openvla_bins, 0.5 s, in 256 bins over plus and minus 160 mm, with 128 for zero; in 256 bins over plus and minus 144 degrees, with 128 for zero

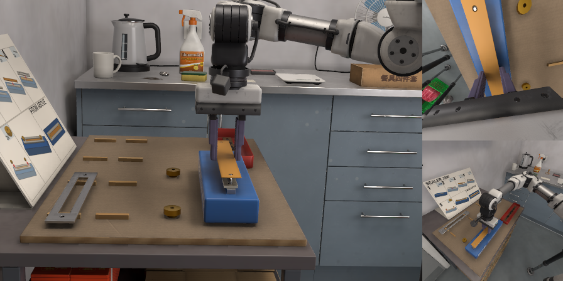R 26 22 1029, -3 97 23, -100 -2 -6, 31. Base. Camera 349, 4 -97 -23

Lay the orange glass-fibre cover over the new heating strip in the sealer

127 136 130 128 128 128 59 128 128 128
